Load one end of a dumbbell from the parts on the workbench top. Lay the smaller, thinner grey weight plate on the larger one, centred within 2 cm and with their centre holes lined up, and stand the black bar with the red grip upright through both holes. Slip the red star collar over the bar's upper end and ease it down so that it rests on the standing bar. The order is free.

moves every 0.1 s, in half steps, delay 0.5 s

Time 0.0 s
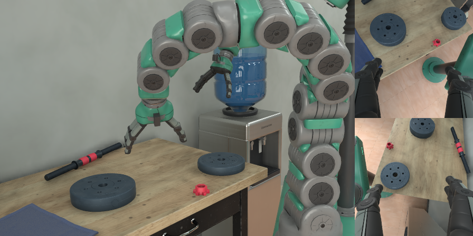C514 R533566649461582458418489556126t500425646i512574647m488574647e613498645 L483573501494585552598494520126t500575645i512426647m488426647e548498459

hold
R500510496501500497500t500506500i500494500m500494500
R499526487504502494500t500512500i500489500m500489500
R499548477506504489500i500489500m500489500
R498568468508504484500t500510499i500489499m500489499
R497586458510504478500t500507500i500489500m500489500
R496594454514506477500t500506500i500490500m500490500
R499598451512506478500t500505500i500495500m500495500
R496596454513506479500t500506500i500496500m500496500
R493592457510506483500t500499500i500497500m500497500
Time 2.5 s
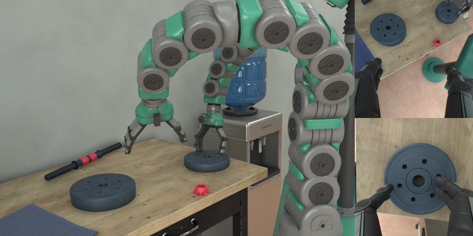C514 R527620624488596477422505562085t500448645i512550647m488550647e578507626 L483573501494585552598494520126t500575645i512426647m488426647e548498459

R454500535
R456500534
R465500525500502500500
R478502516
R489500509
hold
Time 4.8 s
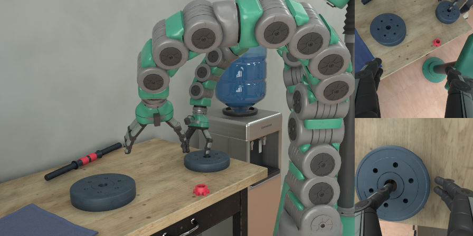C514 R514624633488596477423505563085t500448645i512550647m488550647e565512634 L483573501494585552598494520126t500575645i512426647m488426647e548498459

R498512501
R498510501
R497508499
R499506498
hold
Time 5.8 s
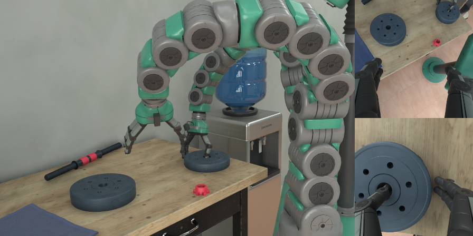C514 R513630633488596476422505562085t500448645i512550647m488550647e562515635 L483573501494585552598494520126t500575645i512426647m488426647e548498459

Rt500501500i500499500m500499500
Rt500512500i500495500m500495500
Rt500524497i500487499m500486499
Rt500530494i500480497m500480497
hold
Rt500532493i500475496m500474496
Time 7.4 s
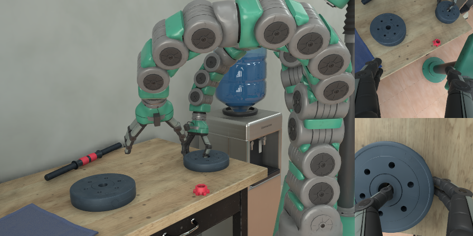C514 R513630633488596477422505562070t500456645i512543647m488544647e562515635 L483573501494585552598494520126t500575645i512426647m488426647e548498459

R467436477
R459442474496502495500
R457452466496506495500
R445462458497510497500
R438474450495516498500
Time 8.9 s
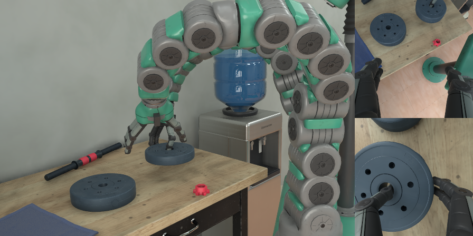C514 R479612605485596478440509580070t500456645i512543647m488544647e543511610 L483573502494585552598494520126t500575645i512426647m488426647e548498459

R424492443496524500500
R425494445496524500500
R428490448494520502500
R437496453494518500500
R446498460496514500500
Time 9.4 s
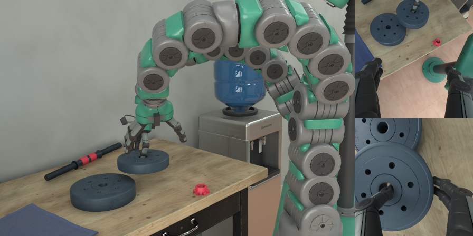C514 R459612589481596482459509591070t500456645i512543647m488544647e530517595 L483573501494585552598494520126t500575645i512426647m488426647e548498459

R452500468496508502500
R462504477
R471500482
R482502488496502500500
R488498492
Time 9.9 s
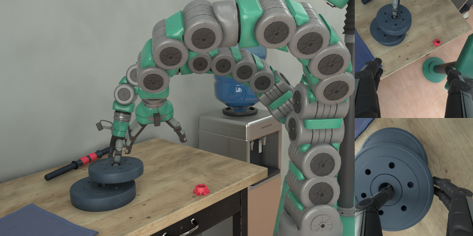C514 R442612575478596485475509596070t500456645i512543647m488544647e517526587 L483573501494585552598494520126t500575645i512426647m488426647e548498459

R495494498
hold
R501492502494500500500
hold
R502492499493500499500
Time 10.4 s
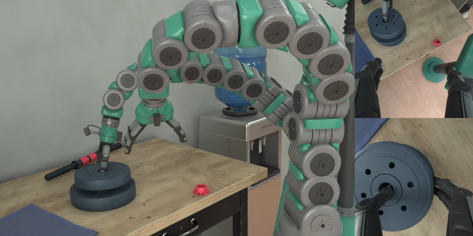C514 R432615568477596487479509597070t500456645i512543647m488544647e510534585 L483573501494585552598494520126t500575645i512426647m488426647e548498459

R502494499495500498500
R501498502497500497500
R499500503498500496500
hold
R500498500
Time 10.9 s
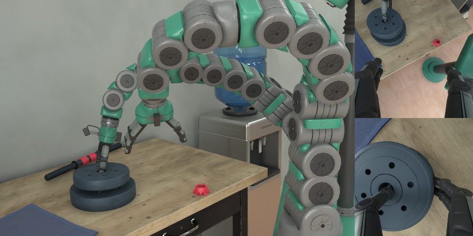C514 R431615568476596486479509597070t500456645i512543647m488544647e509534586 L483573501494585552598494520126t500575645i512426647m488426647e548498459

R500502500
R502506499
R503506501
R501502502
R500500500
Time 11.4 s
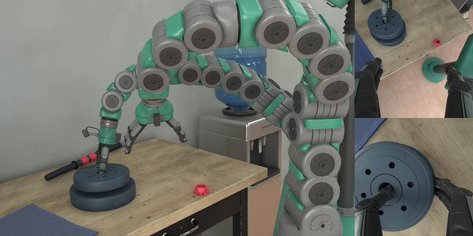C514 R431616568478597486479509597070t500456645i512543647m488544647e508536586 L483573501494585552598494520126t500575645i512426647m488426647e548498459

hold
hold
R501500502t500530493i500477496m500476496
R501506502498500501500t500515498i500489499m500488499
R500504500t500500501i500500501m500500501
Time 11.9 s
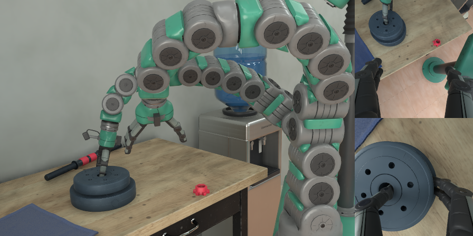C514 R431618568478597487479509597070t500456646i512543647m488544647e508536585 L483573501494585552598494520126t500575645i512426647m488426647e548498459

R500502500t500499500i500502500m500502500
Rt500499500i500502500m500502500
R500502500t500499500i500502500m500503500
Rt500498500i500503500m500504500
Rt500496500i500505500m500507500
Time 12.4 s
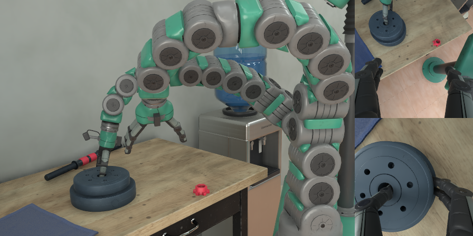C514 R431619568477597488479507598071t500455645i512543646m488543646e508536584 L483573501494585552598494520126t500575645i512426647m488426647e548498459

Rm500507500
Rm500508500
R500500500
R501488502m500506500
R503470503
R506450504m500498500
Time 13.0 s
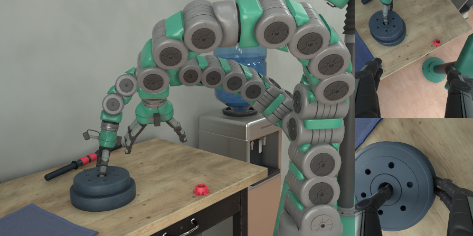C514 R431618568477596487479508597078t500451646i512547647m488546646e508536585 L483573501494585552598494520126t500575645i512426647m488426647e548498459

R506442510502498499500m500496500
R494448533510490498500
R481464558518482497500
R468478574523476499500
R466490579524474501500e459550548
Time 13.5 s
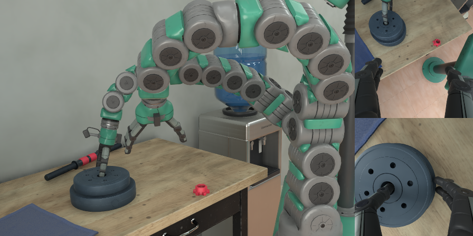C514 R432615568477596486479509597086t500449646i512549647m488554646e509535586 L483573502494585552598494520126t500575645i512426647m488426647e548498459

R465494582526472500500e460550539
R465496582526472500500e464532517
R465494582526474500500e470518500
R467498581527474497500e471518493
R467498581528474499500e472524490 L500500500
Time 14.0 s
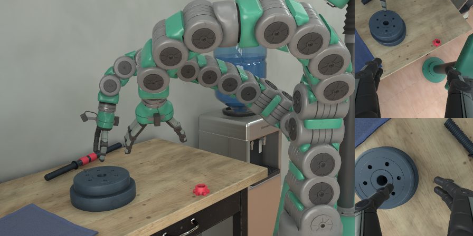C514 R429603579479598495468498595084t500449646i512549647m488551646e506535592 L483573501494585552598494520126t500575645i512426647m488426647e548498459

R466494579529472501500e474528489
R466494575529474501500e474536489
R467500572526476500500e475546491
R471502566524476501500e477550501
R474514563522480500500e486534513
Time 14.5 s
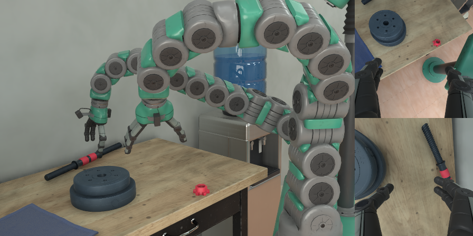C514 R420602602479597513445478581084t500449646i512549647m488551646e496543597 L483573502494585552598494520126t500575645i512426647m488426647e548498459

R475516558520482500500e494514516
R474530548515486500500e495510513
R475544539512488502500
R481558527507492501500
R487562516
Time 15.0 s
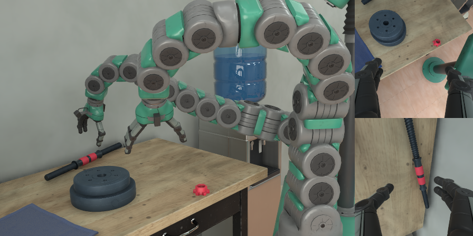C514 R411601623474592529429462559084t500449646i512549647m488551646e489555597 L483573502494585552598494520126t500575645i512426647m488426647e548498459

R492552508
R495538504
R496524502
R500514500500500500500
R500506500
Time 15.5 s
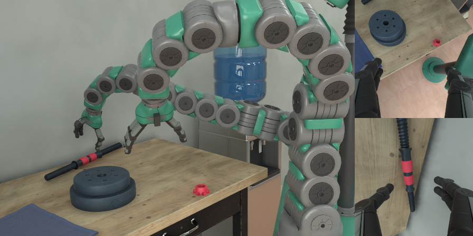C514 R405611635471588537422456544084t500449646i512549647m488551646e488558601 L483573502494585552598494520126t500575645i512426647m488426647e548498459

hold
hold
R500498500
hold
hold
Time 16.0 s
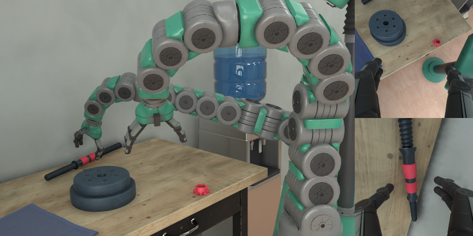C514 R404620637470588537422455544084t500449646i512549647m488551646e488560602 L483573501494585552598494520126t500575645i512426647m488426647e548498459

R498502501t500505500i500494500m500494500
R498506501t500510500i500489500m500488500
R499510503t500511500i500488500m500488500
R497512503t500509500i500488500m500488500
R497512503i500490500m500489500
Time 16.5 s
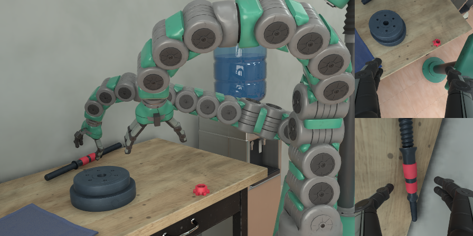C514 R404620637470588537422455544084t500449646i512549647m488551646e488560602 L483573501494585552598494520126t500575645i512426647m488426647e548498459

R496512502t500505500i500495500m500495500
R497510503t500504500i500496500m500495500
R497510503t500505500
R499510503t500505500
R498512501t500506499i500495499m500496499
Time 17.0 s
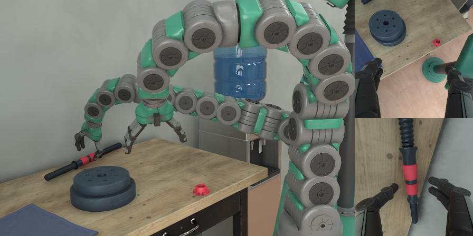C514 R404622637470588537422455544060t500460646i512537647m488537646e487561602 L483573501494585552598494520126t500575645i512426647m488426647e548498459

R497512503t500502500i500499500m500499500
R497512503t500501500
R497510503
R498506501m500501500
hold
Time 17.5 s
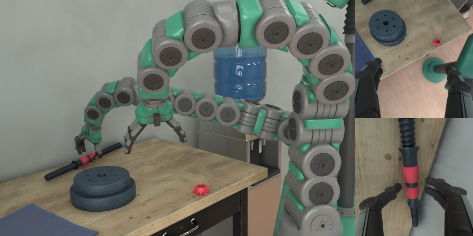C514 R403625638470588537422455544048t500466646i512532647m488531647e487563603 L483573501494585552598494520126t500575645i512426647m488426647e548498459

hold
Rt500503500i500496500m500497500
Rt500509500i500491500m500491500
Rt500512500i500488500m500488500
Rt500512500i500488500m500488500
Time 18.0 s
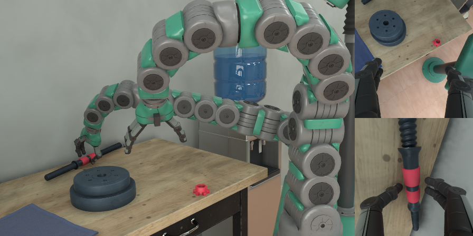C514 R402628639470588537422455544046t500468645i512530647m488531646e486565603 L483573501494585552598494520126t500575645i512426647m488426647e548498459

Rt500502499i500499499m500500499
Rt500509496i500493497m500495498
Rt500520490i500485493m500488494
Rt500525488i500480492m500482493
R500500500
Rt500525489i500478492m500481494
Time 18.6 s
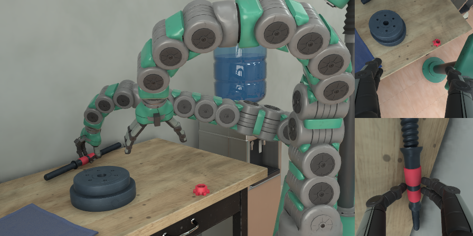C514 R402628639470588537422455544027t500477646i512522648m488521647e486565603 L483573501494585552598494520126t500575645i512426647m488426647e548498459

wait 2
R500498500i500478491
R502486499t500523490i500479492m500483494
R504472500t500519493i500483494m500487496
R513456499501500502500t500517494i500484495m500489496
R520446496
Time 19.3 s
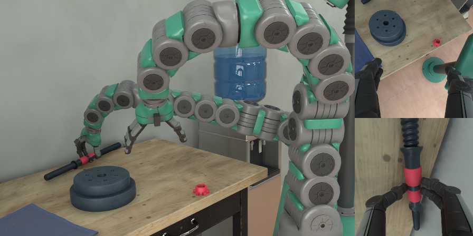C514 R402628639470588537422455544024t500480644i512521646m488520645e486565603 L483573501494585552598494520126t500575645i512426647m488426647e548498459

R526440494t500519493m500488496
R527444493
R522454495
R514470496
R506482500
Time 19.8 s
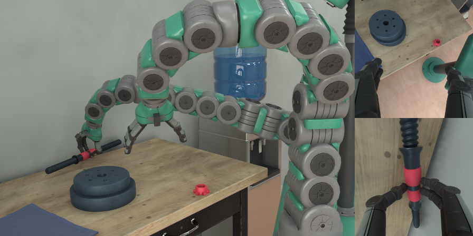C514 R404621638469587537423454544024t500479645i512521646m488519646e487561603 L483573501494585552598494520126t500575645i512426647m488426647e548498459

R502492499i500483494
R502496499
hold
hold
hold
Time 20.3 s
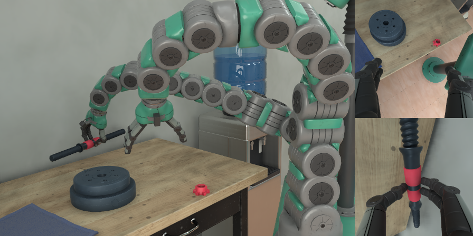C514 R410610637469588537423454544024t500479645i512521646m488519645e493548602 L483573501494585552598494520126t500575645i512426647m488426647e548498459

R504490490494502502500
R510480476490502506500
R513466460481502512500
R520460448476502515500
R523448441472504521500
R527450435469504519500
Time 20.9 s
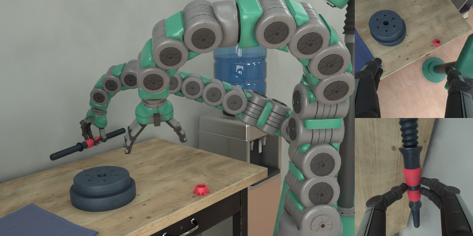C514 R410609637470588537423454544024t500479645i512520646m488519645e494548602 L483573501494585552598494520126t500575645i512426647m488426647e548498459

R527446435467502520500
R524446433467502520500
R525446435467504520500
R527448435467504520500
R527448435467504520500
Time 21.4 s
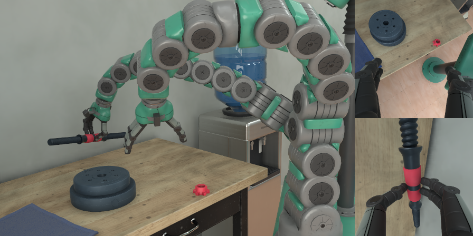C514 R414600626460589523429454554024t500479645i512520646m488519645e504533602 L483573502494585552598494520126t500575645i512426647m488426647e548498459

R525446435467502520500
R524448433467502520500
R525448435467504520500
R526452433467502520500
R525448435468502522500
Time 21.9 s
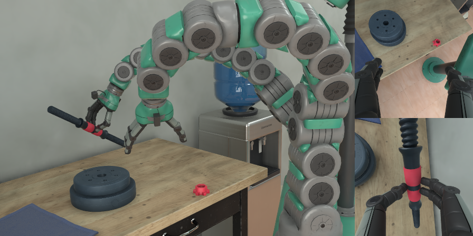C514 R420586607443582499440460569024t500479645i512520646m488519645e522518605 L483573501494585552598494520126t500575645i512426647m488426647e548498459

R524450433468502522500
R524448433467504520500
R526452433469504519500
R524450433468502522500
R524450433468502522500
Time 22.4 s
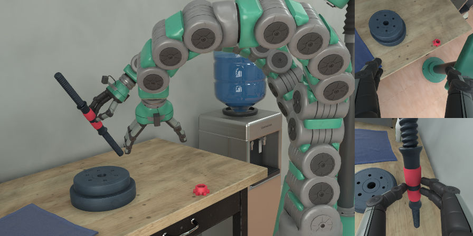C514 R426572589428566478449471581024t500479645i512520646m488519645e538511608 L483573501494585552598494520126t500575645i512426647m488426647e548498459

R521452437469502519500
R520476444475502517500
R516496456478502514500
R511516474486500508500
R504530490
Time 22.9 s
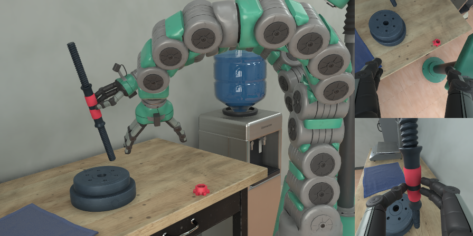C514 R433559570417543465456487589024t500479645i512520646m488519645e549510611 L483573501494585552598494520126t500575645i512426647m488426647e548498459

R499524498
R498512501
hold
hold
hold
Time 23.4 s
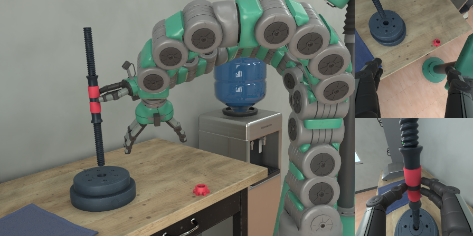C514 R437553557411523460459501591024t500479645i512520646m488519645e551518615 L483573501494585552598494520126t500575645i512426647m488426647e548498459

R500502500
R501506502499500503500
R501510502
R502512499
R502512499499500503500
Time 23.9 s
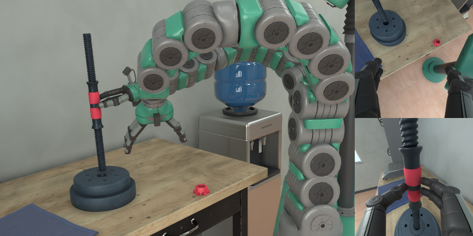C514 R437557556411522460459501591024t500479645i512520646m488519645e550521616 L483573501494585552598494520126t500575645i512426647m488426647e548498459

R500512500
R500510500
R500510500
R500510500
R502512499
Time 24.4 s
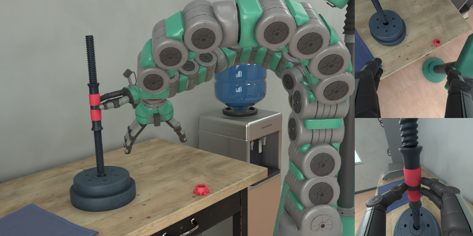C514 R437559557411521459459501591024t500479645i512520646m488519645e549523618 L483573501494585552598494520126t500575645i512426647m488426647e548498459

hold
R500502500
hold
hold
R502516499
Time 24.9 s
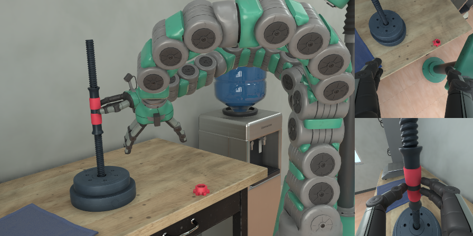C514 R437562557411520459459501591024t500479645i512520646m488519645e548527619 L483573501494585552598494520126t500575645i512426647m488426647e548498459

R502532499
R500544500e488530507
R500548500
R499550503
R499548503
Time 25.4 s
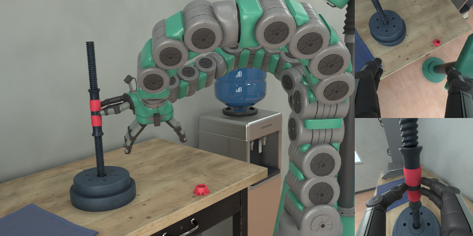C514 R437563557411520459459501591024t500479645i512520646m488519645e548528620 L483573501494585552598494520126t500575645i512426647m488426647e548498459

R500538500e488522503
R501526497499500498500e492508497
R501518497e495506498
R500510500e497506499
Ri500482493
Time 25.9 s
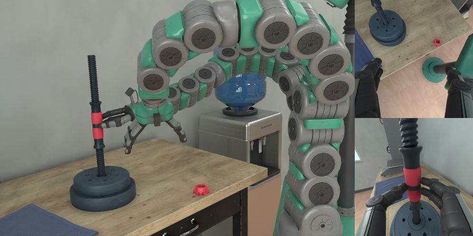C514 R437574557411520459459501591024t500479645i512520646m488519645e545537622 L483573501494585552598494520126t500575645i512426647m488426647e548498459

hold
hold
Rt500510497i500491497m500494498
Rt500501500i500500501m500499500
R500502500t500499500i500501500m500501500
